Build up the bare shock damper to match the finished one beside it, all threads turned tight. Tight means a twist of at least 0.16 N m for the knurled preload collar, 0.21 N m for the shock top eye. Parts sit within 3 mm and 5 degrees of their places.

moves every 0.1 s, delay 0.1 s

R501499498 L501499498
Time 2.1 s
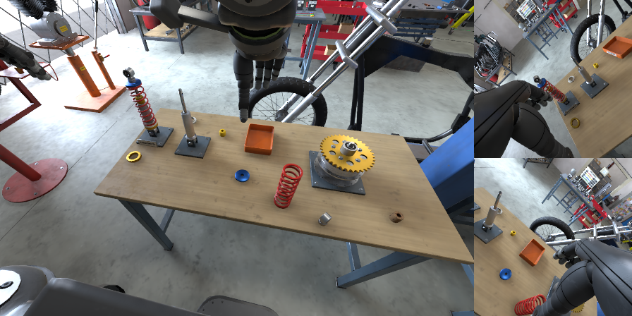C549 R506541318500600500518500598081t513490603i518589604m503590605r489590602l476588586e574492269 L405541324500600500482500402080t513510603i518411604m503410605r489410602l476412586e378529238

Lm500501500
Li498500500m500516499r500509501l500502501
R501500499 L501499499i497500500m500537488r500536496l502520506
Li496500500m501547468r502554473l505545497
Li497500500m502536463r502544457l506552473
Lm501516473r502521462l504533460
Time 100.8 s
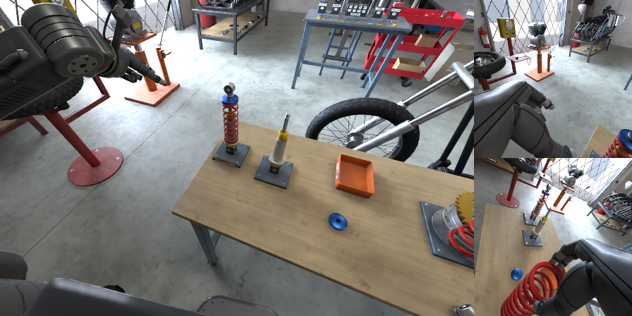C549 R614552280488599493453500588051t512507604i520571605m505571606r491536547l482535543e625536196 L451553361554573542562500421043t513500604i513425607m505464562r492466555l482467550e385547280

Li500497498
Li500497498
Rt502512499i500493500 Li500496498
Li500496498
Li500496498
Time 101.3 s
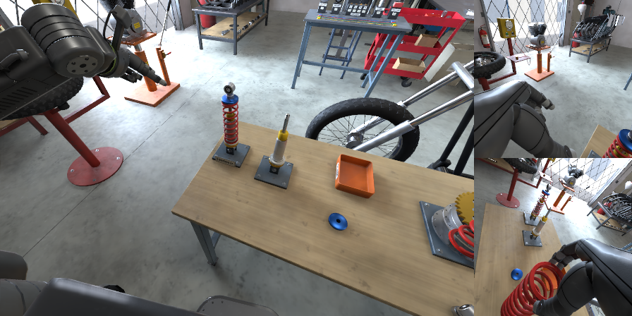C549 R614552280488599493453500588051t512507604i520571605m505571606r491536547l482535543e625536196 L451553361554573542562500421043t513500604i513425607m505464562r492466555l482467550e385547280

Li500496498
Li500496498
Li500497498
Li500497498
Li500497498
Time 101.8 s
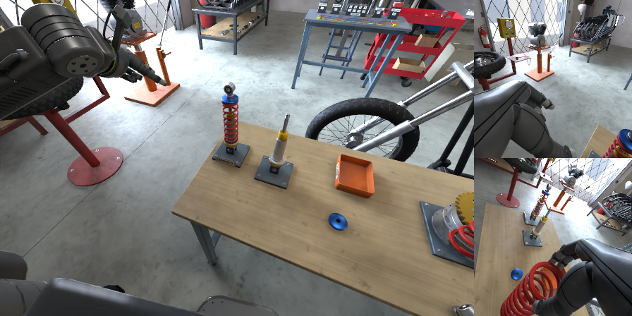C549 R614552280488599493453500588051t512507604i521571605m505571606r491536547l482535543e625536196 L451553361554573542562500421043t513500604i513425607m505464562r492466555l482467550e385547280

Li500496498
Li500496498
Li500496498
Li500496498
Li500496498
Li500496498
Li500497498
Rt502513500 Li500497498
Li500497498
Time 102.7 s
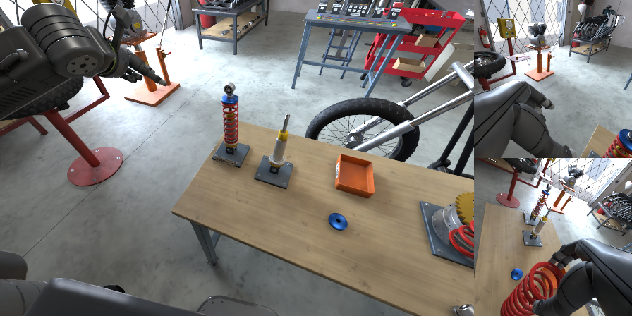C549 R614552280488599493453500588051t513507604i521571605m505571606r491536547l482535543e625536196 L451553361554573542562500421043t513500604i513425607m505464562r492466555l482467550e385547280

R499499499 Li500496498
R496503504500499500500 Li500496498
R492509511500498500500e502497506 Li500496498
R486516520500496500500e504495513 Li500496498
R481522527501494500500e507498522 Li500497498
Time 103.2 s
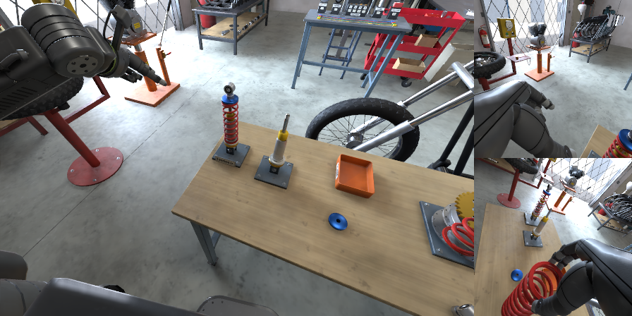C549 R612555283488599493451501587051t513507605i521572605m505571606r491536547l482535543e626536198 L451552361554573543562500422043t513500604i513425607m505464562r492466555l482467550e385547280

R476526533501492500500e512511532 Li500497498
R472528537501491500500 Li500497498
R471524537501491501500 Li500496498
R471519535501492501500e513556557 Li500496498
R470513534501492501500e507546557 Li500496498
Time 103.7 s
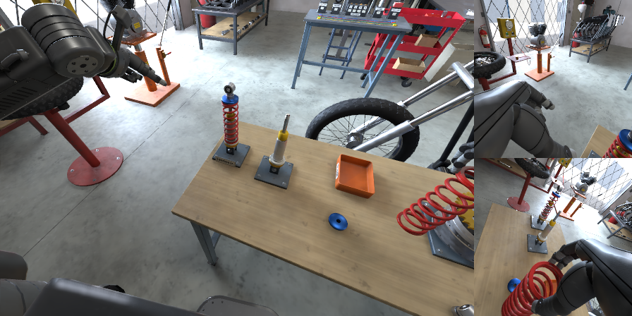C549 R602566298488599491441500581051t513507605i521572605m505571606r491536547l482535543e631548215 L451553361554573542562500422043t513500604i513425607m505464562r492466555l482467550e385546280

R467505535501492500500e502527556 Li500496498
R462497537501491499500 Li500496498
R460488537501491499500e496493556 Li500496498
R460480537501491499500e492482553 Li500497498e501501501
R462472535501493500500e490474549 Li500497498e501502501
